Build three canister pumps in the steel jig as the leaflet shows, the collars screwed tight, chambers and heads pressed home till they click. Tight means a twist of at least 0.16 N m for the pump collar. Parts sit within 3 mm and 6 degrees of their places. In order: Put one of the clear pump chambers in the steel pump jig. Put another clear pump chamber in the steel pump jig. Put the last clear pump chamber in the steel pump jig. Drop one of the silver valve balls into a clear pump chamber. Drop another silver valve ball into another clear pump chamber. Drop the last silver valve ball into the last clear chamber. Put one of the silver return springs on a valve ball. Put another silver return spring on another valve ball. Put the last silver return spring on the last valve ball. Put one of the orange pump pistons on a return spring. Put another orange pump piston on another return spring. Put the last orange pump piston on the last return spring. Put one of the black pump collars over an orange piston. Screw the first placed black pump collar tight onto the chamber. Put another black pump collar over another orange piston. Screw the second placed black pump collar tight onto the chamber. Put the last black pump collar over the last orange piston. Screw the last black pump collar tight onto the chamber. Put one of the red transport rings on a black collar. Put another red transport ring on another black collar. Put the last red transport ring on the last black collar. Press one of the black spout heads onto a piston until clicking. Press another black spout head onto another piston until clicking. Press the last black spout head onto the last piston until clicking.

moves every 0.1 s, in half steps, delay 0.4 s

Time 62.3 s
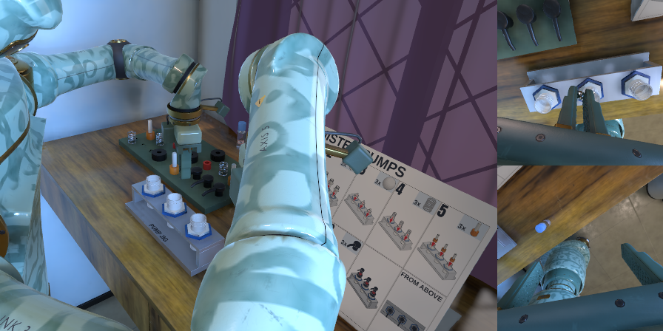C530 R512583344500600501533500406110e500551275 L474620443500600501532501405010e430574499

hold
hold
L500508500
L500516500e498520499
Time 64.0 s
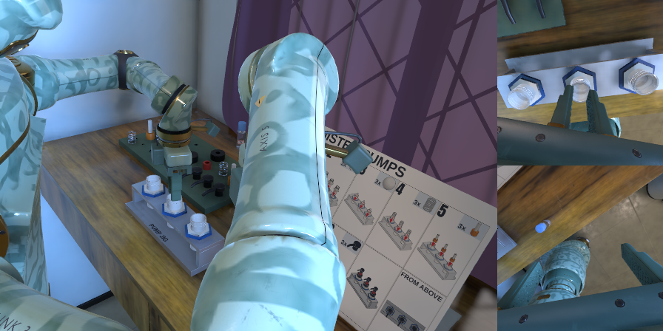C530 R512583344500600501533501406110e500551275 L471627437500600500534500406020e432580497

L537454559500496500500
L552462584500492500500
L561476597500490500504
L563484604501490498500
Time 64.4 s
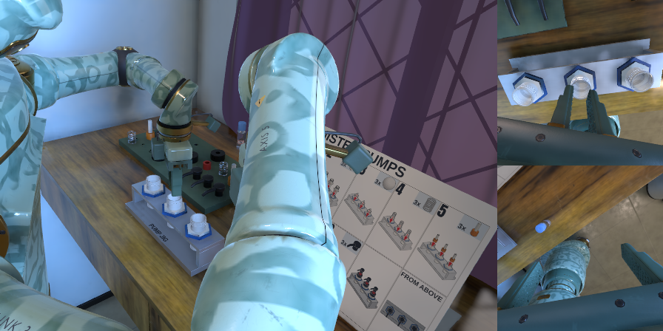C530 R512583344500600501533501406110e500551275 L472624438500600500534500406020e432577497

L563486604502490499500e498506501
L565484607502490499500e509506497
L565486605502490499500e519504491
L566486607502490499500
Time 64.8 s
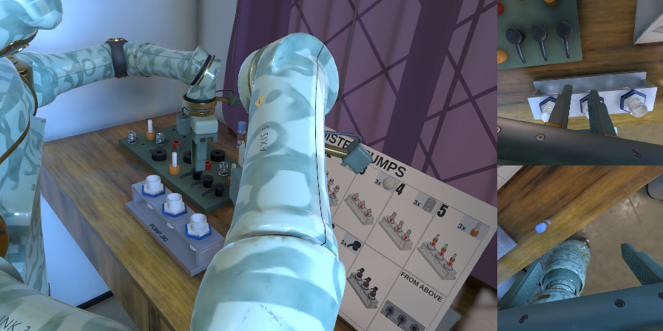C530 R512583344500600501533501406110e500551275 L483617455500600499539499408024e428573500

L564492602502492499500
L558506594502492499500
L548526579502494499500
L528554546502496499500
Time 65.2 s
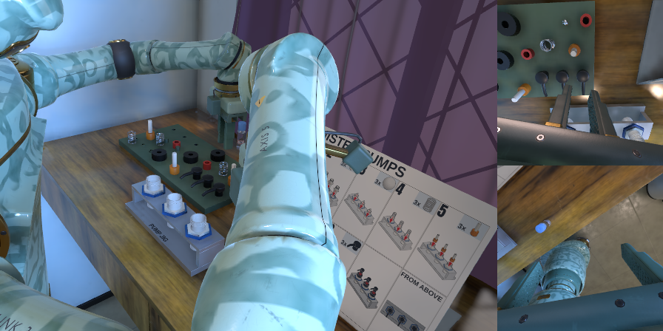C530 R512583344501600501533500406110e500551275 L497614477500600499546500411024e429574499

L512576516
L501588502
L501586498
L501566498
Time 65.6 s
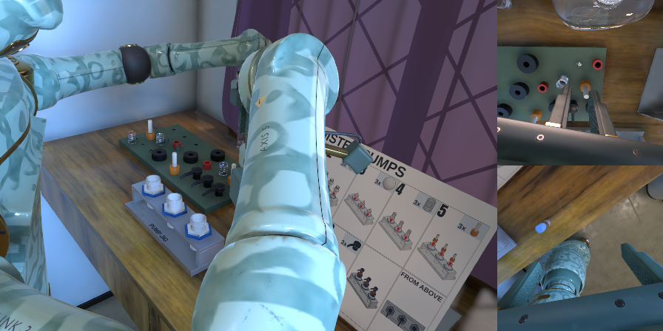C530 R512583344501600501533500406110e500551275 L509618495499600499550500413024e438577494

L501544498501500498500
L498520499
hold
hold
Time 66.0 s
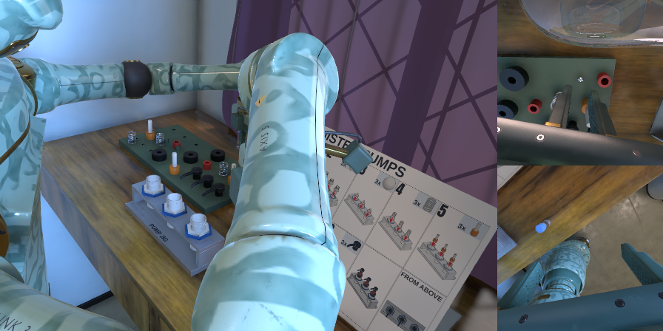C530 R512583344500600501533501406110e500551275 L509634495499600500550500414024e438584493

hold
L498514499
L499530498
L499536498
L500530500
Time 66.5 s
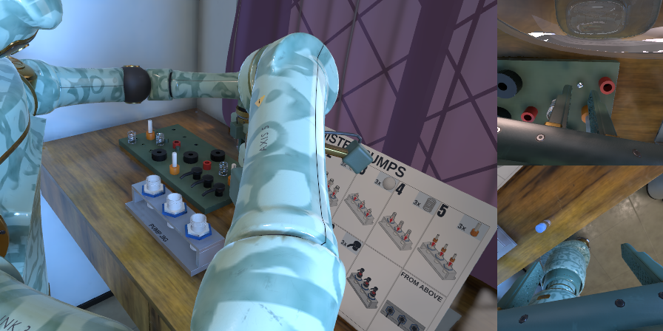C530 R512583344500600501533501406110e500551275 L509638495500600500550500414024e437587493

L500524500
L500514500
L498506499
hold
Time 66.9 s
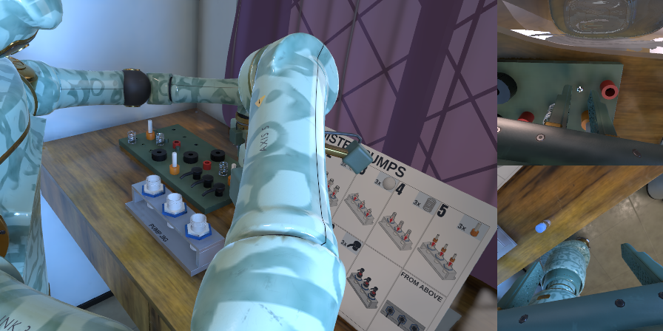C530 R512583344500600501533501406110e500551275 L509643495500600500550500414024e437589492

hold
hold
L500498500500500500476
hold
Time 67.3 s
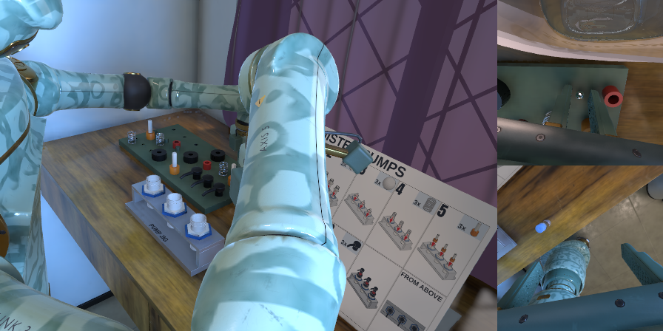C530 R512583344500600501533501406110e500551275 L509647495500600500550500414024e437591492

hold
hold
hold
hold
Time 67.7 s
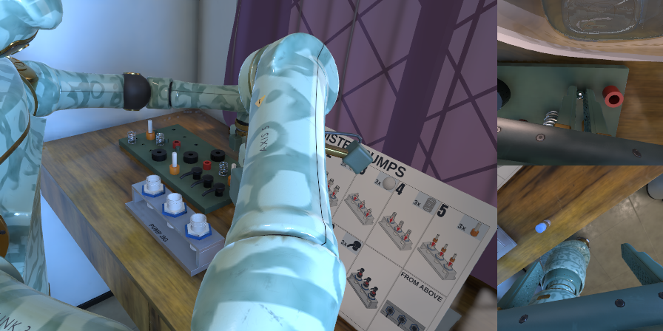C530 R512583344500600501533501406110e500551275 L509647495500600500550500414010e437591492

L498480499
L498456499
L498432499
L498418499
L498410499
L498410499
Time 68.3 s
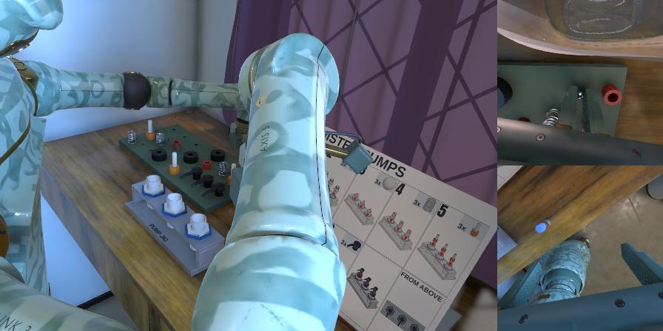C530 R512583344500600501533500406110e500551275 L509644495500600500550500414010e437590492

L500410500
L500416500
L500444500
hold
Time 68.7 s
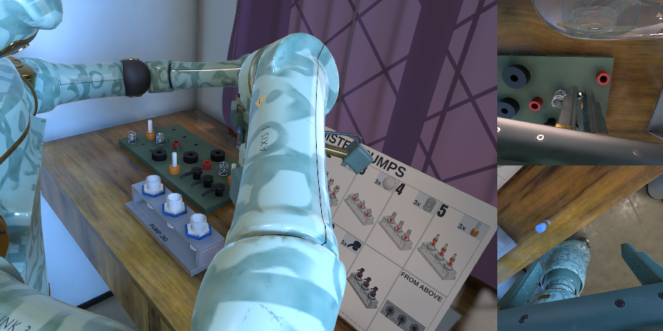C530 R512583344500600501533500406110e500551275 L509627495501600500550500414010e437583494

hold
hold
B500499501
B496493506
